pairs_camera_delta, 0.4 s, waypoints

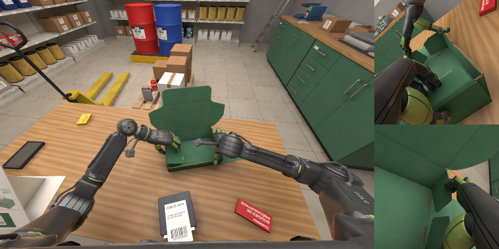R 133 117 631, 0 66 75, 11 -75 65, 96, tips 16 -36 106, 21 129 107, 4 130 109, -12 131 104, -31 125 83. L -79 124 612, 22 64 73, -97 21 10, 44, tips 15 -17 125, 21 -75 126, 4 -77 125, -13 -71 121, -27 -73 110. Base. Head -1 48. Camera 1414, 0 -67 -74

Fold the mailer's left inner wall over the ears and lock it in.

R: position x=+6 y=-3 z=+1 rotation rx=+0.6 ry=+0.6 rz=+0.4 thumb thumb_x=-1 thumb_y=+0 thumb_z=+0 index index_x=-1 index_y=+0 index_z=+0 middle middle_x=+1 middle_y=+0 middle_z=-1 ring ring_x=+0 ring_y=+0 ring_z=+0 little little_x=+0 little_y=+0 little_z=+0 | L: position x=+0 y=+0 z=+0 rotation rx=+0.0 ry=+0.0 rz=+0.1 grip=-3 thumb thumb_x=+0 thumb_y=-2 thumb_z=+0 index index_x=+0 index_y=+1 index_z=+0 middle middle_x=+0 middle_y=+0 middle_z=+0 ring ring_x=+0 ring_y=+1 ring_z=+0 little little_x=+0 little_y=-1 little_z=+0
